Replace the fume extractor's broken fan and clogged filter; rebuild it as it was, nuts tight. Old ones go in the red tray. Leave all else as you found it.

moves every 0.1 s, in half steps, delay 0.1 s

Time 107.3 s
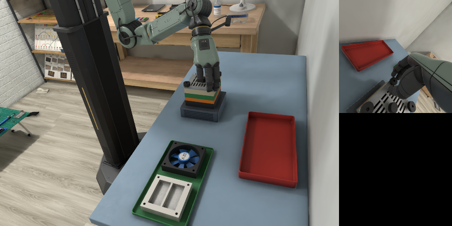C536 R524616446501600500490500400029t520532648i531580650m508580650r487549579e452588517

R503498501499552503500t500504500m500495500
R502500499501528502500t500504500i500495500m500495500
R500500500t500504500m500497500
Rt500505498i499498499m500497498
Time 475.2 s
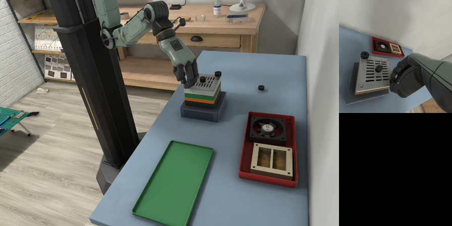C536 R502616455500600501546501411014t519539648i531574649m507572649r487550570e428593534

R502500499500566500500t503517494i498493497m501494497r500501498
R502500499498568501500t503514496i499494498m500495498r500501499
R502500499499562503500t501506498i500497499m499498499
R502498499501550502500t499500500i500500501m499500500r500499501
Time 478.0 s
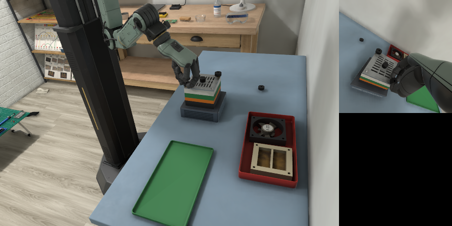C536 R502616455499600501580501440014t518539648i532573650m508573649r487548574e431593532

R502500499498564501500t504514496i498492498m500494498r500501497
R500500500500564500500t503511497i498494498m500497499r500501497
R502500499500562500500t503508498i498495498m500498499r500501497
R502500499498564501500t502506498i499496498m500499499
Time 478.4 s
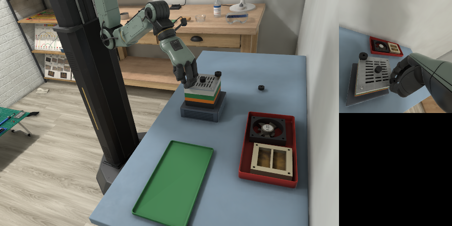C536 R502616455501600501542501409015t519539648i531573650m508573649r487550570e427593534

R502500499499566503500t502505499i499496499m500499500r500502499
R502500499501566502500t501504499i499497499r500501500
R502500499500558500500t500501500i500499500m500499500r500499500
R500500500500542500500t500501500i500501500m500500499
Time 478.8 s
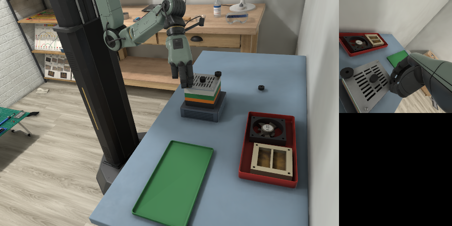C536 R503616455501600500494500400017t519537649i531573650m508573650r487551568e432593529

R500500500501504502500t501500500m500501500r500499500
R500502500501466502500t501500500i500501500m500501500
R500500500501442502500t501499500i500501500m500502500
R498500501502432499500t500497500i500504500m500504500
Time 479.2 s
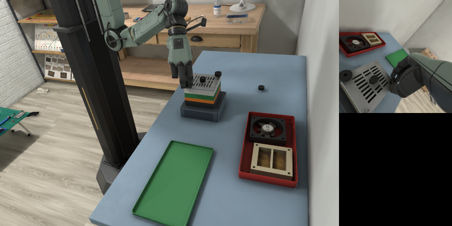C536 R503616455500600500500500400019t519536649i531575650m507574649r487550568e434593528

R498500501502432499500t500495499i500505500m500507500r500499504
R500500500499434498500t500497500r500499507
R500500500499436498500m501502501r500499507
R498500501499438498500r500500506
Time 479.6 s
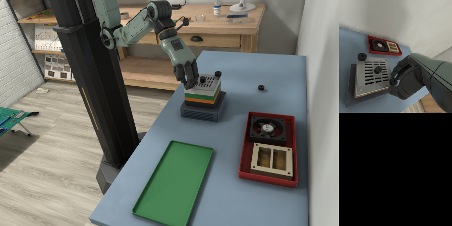C536 R503616455499600501550501413029t519532649i531580650m508581649r487549574e428593533

R499500498499438498500r500500504
R499500498502436499500r500500503
R499500498502434499500
R499500498500432500500
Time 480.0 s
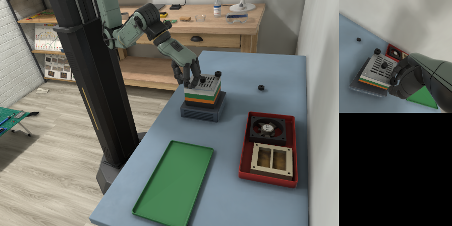C536 R502616455500600500584500446029t519532649i531580650m508580650r487549579e430593533

R500500500500428500500
R500500500501428502500t500504500i499497500m500496500
R501500497503436501500t500506500i500494500m500494500
R501500497503452501500t500506500m500494500
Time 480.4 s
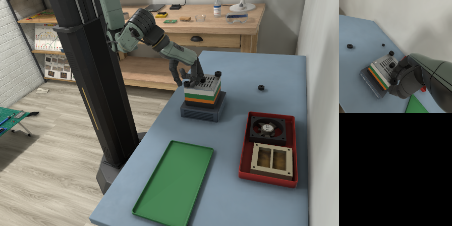C536 R502616454500600499600500497025t519534649i531578650m508578650r487549580e436593523

R500500500503474501500t500503499i500498499m500498499
R498500501t501511496i499495498m499495497r500500498
Rt501519494i498492497m499492496r500500496
Rt501522493i498489497m499489496
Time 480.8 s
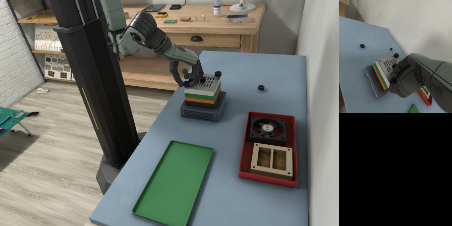C536 R502616454500600500599500514017t520538648i531575649m508575649r487549578e439593516

R500498500500510500500t502527490i498487495m500487494r500500497
R500498500500530500500t502526491i498487496r500500497
R501498502498550501500t502524491i498488496m500488495r500500497
R501498502498566501500t502523492i498489497r500501497
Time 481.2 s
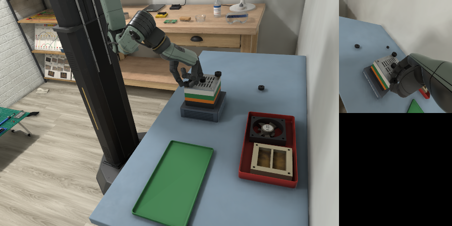C536 R502616454499600501600501498015t519539648i531573649m508574649r487549574e438593519

R501500502500574500500t503521493i498491497m499489496r500501497
R500500500499572498500t503519494i498492498m499490496r500501497
R500500500497568499500t503517495i499493498m499491497r500501497
R500498500498566501500t503515496i499494498m500492497
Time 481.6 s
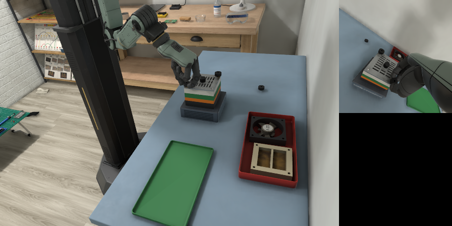C536 R502616455500600501585501447015t518539648i531573650m508574649r487550570e432593530

R500500500498564501500t503514496m500493497r500501498
R500500500500562500500t503512496i499495498m500493497r500501499
R500500500500562500500t502511497i499496499m500494498
R502500499500564500500
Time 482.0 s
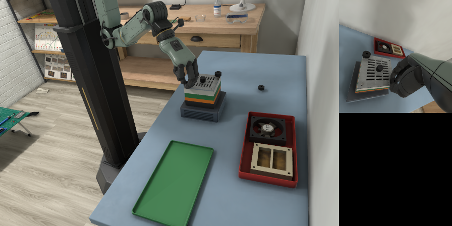C536 R502616455500600501550501414016t519539648i531573649m508574650r487551568e427593534

R502500499500566500500t502514496i498494498m500493497
R500500500500568500500t503514496
R500500500501564502500t502508498i499497499m500496498
R500500500501556502500t500501500i501500500m500499500
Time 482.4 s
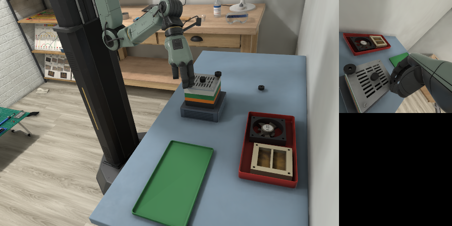C536 R503617455501600500502500400016t518538648i531573649m508574650r487551568e431593530

R500498500501530502500t500499500i500501500m500501500
R499498498501490502500i500501500
R499500498501458502500t501499500i500501500m500501500
R498500501500440500500i500502500m500501500
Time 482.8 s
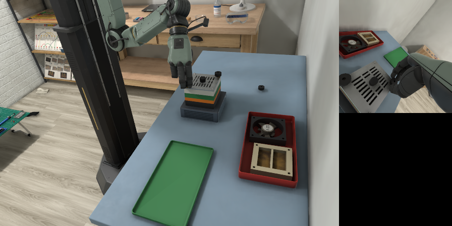C536 R503616455500600501493501400020t518536649i531574649m508576650r487551568e435593527

R498500501499434498500t500496500i500505500m500505500
R498500501499434498500i500504500m500504500
R500500500500434500500r500499502
R500500500499436498500t501499500i500501500r500498506
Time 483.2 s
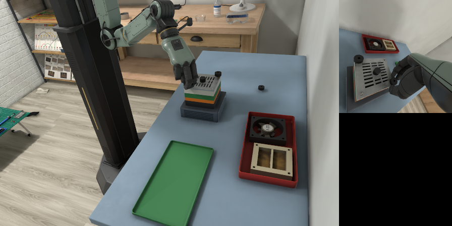C536 R502616455499600501540501408028t518532649i531579650m509580650r487551568e428593532

R499500498501438497500i500501500r500499506
R499500498501436497500r500499507
R499498498500436500500r500499506
R500500500500436500500t500502500m500498500r500499505
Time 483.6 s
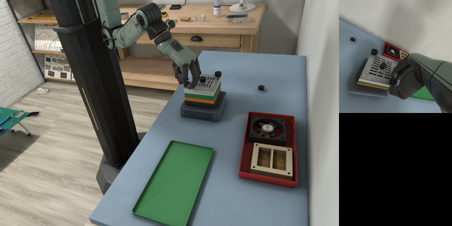C536 R502616455500600500579501438029t519532649i531580650m509580650r487549576e429593533

R500500500502430499500t500505500i499496500m500495500
R499500498502426499500m500495500
R501500497500430500500t500504500i500496500m500495500
R499500498501438502500t500503500i500496500m500499500
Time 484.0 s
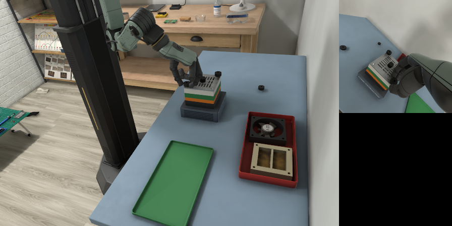C536 R502616454500600499599500487020t519536649i530576650m509575650r487549580e435593525

R500500500503466501500t501512497i499496499m499495498r500500499
R501500502503510501500t502524492i498490497m499489495r500500496
R499500503500546500500t502526490i498489496m499488495
R499498503500568500500t502522492i499490497m500491496r500500496
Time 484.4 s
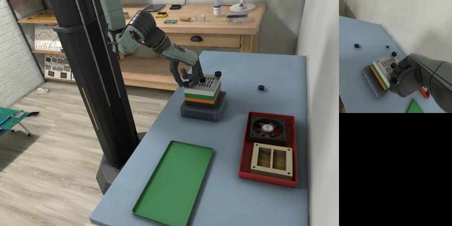C536 R502617454499600500600501498015t519539648i530575650m508573649r487549577e437593519

R501498502500576500500t503522493i499489497m500490496r500500497
R503498501500572500500t505520494i498490497r500500497
R501498502497568499500t506517495i498492498m500490497r500501497
R500498500497568499500t506515495i498494498m500492497r500501497
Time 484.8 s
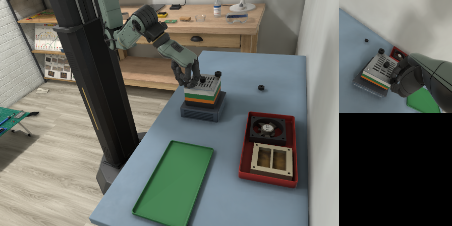C536 R502617455499600501585501448015t516539648i531573649m508573649r487549573e432593530

R500498500498566501500t506513496i499495498m499493497r500501497
R500500500498564501500t506511498i499496499m499494498r500501497
R500498500500564500500t506510498
R502498499500564500500t506507499i499498500m500496499r500501498
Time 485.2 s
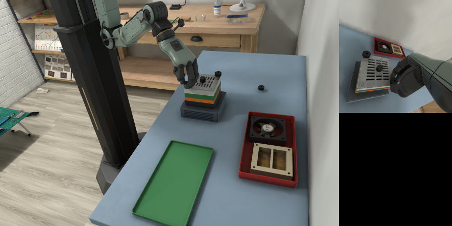C536 R502617455500600501550501413015t517539648i531574650m508573650r487550569e427593534

R502500499498560501500t506505499i499498499m500497499
R500500500498554501500r500501500
R500500500500540500500t505503499i499499499m500498499r500500501
R502500499500520500500t505504499r500499503
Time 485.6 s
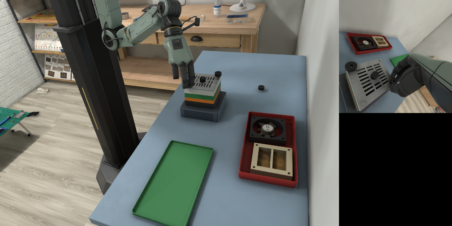C536 R502616455500600500509500400017t517538649i531575650m508574650r487551568e430593530

Rt505506499i499497500m500497499
Rt506511497i499495499m500496498r500500501
Rt506515496i499493498m500494498r500501499
R502500499502504499500t506513497i499494498r500501498
R502498499502518499500t506512497m500495498
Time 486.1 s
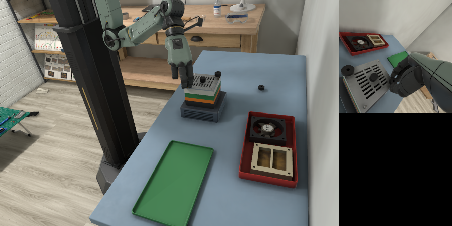C536 R502616455500600500504500400016t518538648i530574650m508573650r487551570e431593529

R504500500500530500500t506511497
R504500500501534502500t506510497i499496498m500496498r500500499
R504498500501528502500t508510498i499496499
R504500500500514500500
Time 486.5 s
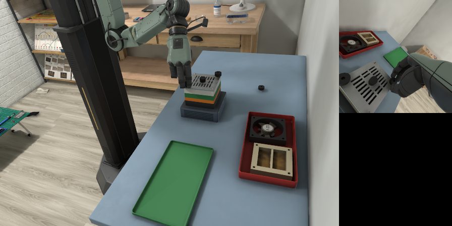C536 R502616455500600500485500401016t516538648i531574649m508573650r487551568e435593527

Rt509513497i499495499m499495498
R502498499502500499500t510512497
R503500498t509511497m499496498
Rt509510498i499496499m500498500
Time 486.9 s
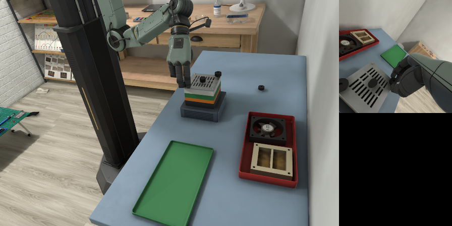C536 R502616455500600500478500402015t516539648i531574650m508572649r487551568e437593526

Rt505506499i499497499m500499500
R503498498t501501500i500499500m501500500
Rt501500500i500501500m500500499
R504496500t501500500m500501500
Rt501500500i500502500
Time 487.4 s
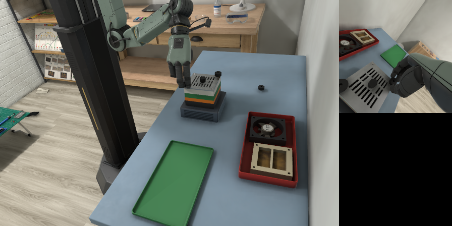C536 R502616455500600500478500402017t515537649i531575650m508572649r487551568e437593526

R503496501t501499500m500502500
R502494499t501496500i500504500m500504500
R502488499t503492500i500507500m500510500r500498505
R502480499t503492500i500508500m500512500r500499506
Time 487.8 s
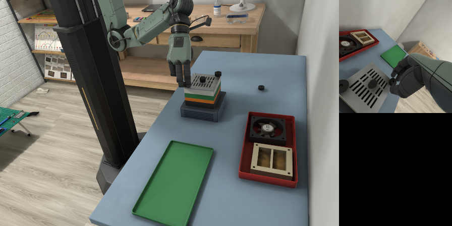C536 R503615455500600500478500402024t516534649i531579650m508576649r487551568e437593526

R503472501i500505500m500507500r500499506
R507472505500496500500t501498500r500499506
R524482509500486500500r500499506
R546492515501476502500r500499504
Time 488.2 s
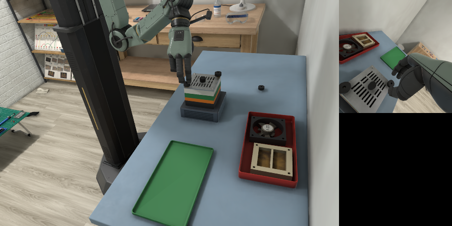C536 R504609455501600500481500402038t519527649i531585650m508585649r487549577e440593524

R572498525501462502500
R591500533500450500500
R602500538501444497500
R609502541501440497500
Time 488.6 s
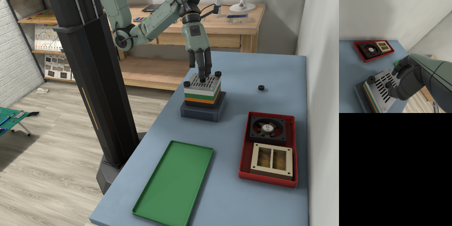C536 R521609461499600500512500401039t519527649i531585650m508585649r487548579e444593523

R611510540502440499500
R611526540502440499500
R612546542501440497500
R611564540500440496500
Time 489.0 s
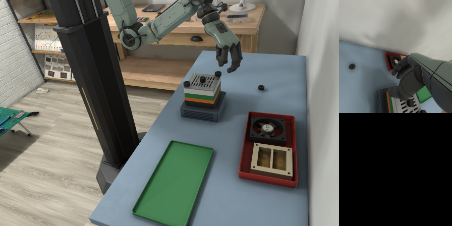C536 R545613470498600500555501416039t519527649i531585650m508585649r487548579e452591521

R609580541501440497500
R606586541502442496500
R599582536501446495500
R584570530501454495500
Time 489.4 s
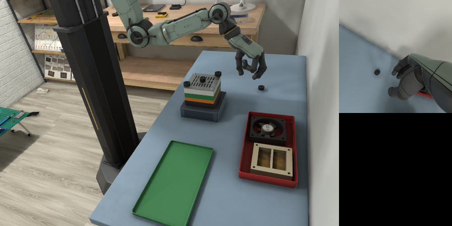C536 R569630479498600500585502448038t519527649i531585650m508585649r487548579e461589519

R561552523500466496500
R538532515500478496500
R518514508
R505504501501496497500
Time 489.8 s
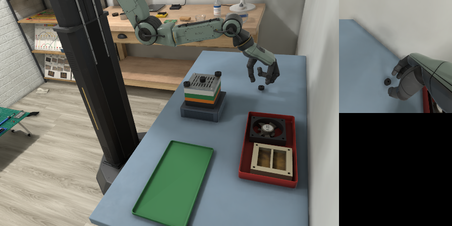C536 R581640484499600500595501469038t519527649i531585650m508585649r487548579e470586516

hold
hold
hold
hold
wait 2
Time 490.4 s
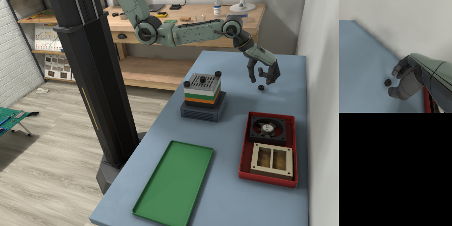C536 R581640484500600500595500470038t519527649i531585650m508585649r487548579e470586516

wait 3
R505520504
R509536508500502500500
R506538506
R501532502
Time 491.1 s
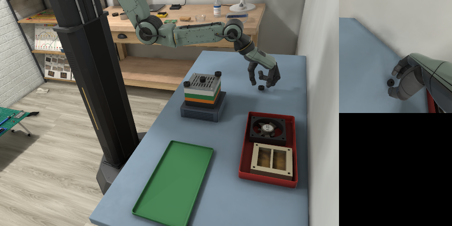C536 R583645485499600500595501469038t519527649i531585650m508585649r487548579e471585516

R498522501
R500510500t501502500i500498500m500499500
R500504500t501506500i500495500m500496500
Rt500509500i500492500m500492500
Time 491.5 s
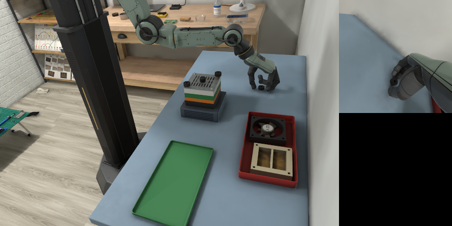C536 R583649485500600500595500469036t519528649i531584650m508584649r487548579e471585516

Rt500505500i500493500m500490500
Rt500504500i500495500m500496500
Rt500504500i500496500m500496500
Rt500501500i500499500m500501500
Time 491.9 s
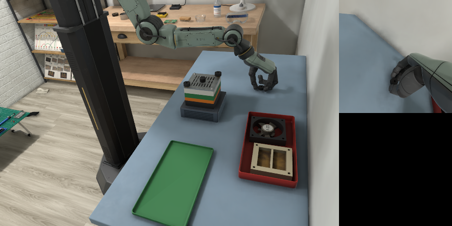C536 R583649485500600500595500469021t520536649i531576650m508576650r487548579e471585516

Rt501512496i499494498m500494498r500500499
Rt502523492i498488496m500489496r500500496
Rt503526490i498486495m500488495
Rt502523492r500500496
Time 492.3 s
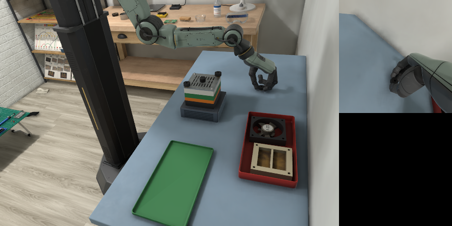C536 R583649485500600500595500469015t520539648i531575650m508573649r487548577e471585516

R500490500r500500497
R497478499t502521493i497487496r500500497
R489458493500496500500t502520493i497488496m499490496r500501497
R477438483500490500500t501519494m499491497r500501497
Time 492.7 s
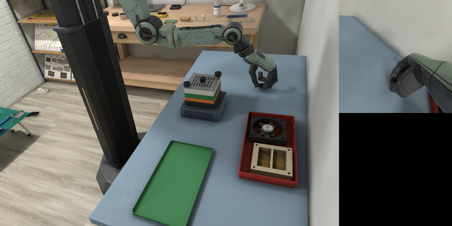C536 R582646485500600500595500469015t520539648i531574650m508573649r487548573e471585516

R456422468500482500500t501518494i498489496r500501497
R435414454501474502500i498489497m500492497r500501497
R418410441503466501500t500517495m500493497
R408410433501462502500t500516495r500502499
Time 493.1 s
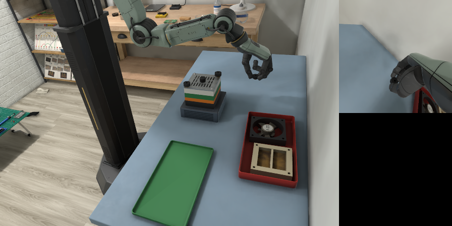C536 R571629477500600500599500485015t520539648i531575650m508573649r487550569e465587514

R403418431501460502500t500515495i499490497r499502499
R401426432501460502500t500515496m500494498
R403446431502460503500t500514496i499491497
R404466433502460503500t500513496
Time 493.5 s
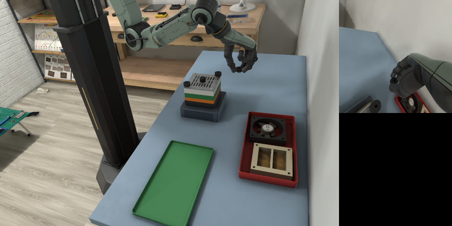C536 R550611462501600499599499514016t520538648i531574650m508573649r486552567e460587506

R406484432502460503500i498492498m500495498
R410496436500462504500t500512497i498493498
R429502448499470503500
R449506463501480502500t500511497
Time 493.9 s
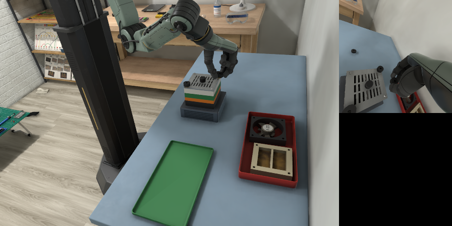C536 R530609448501600499591500542016t519538648i531574650m508573649r486552567e458585496

R469506478501488502500i499493498
R488504491t500511497m500496498
R496504498499498503500t500510497
Ri499494498
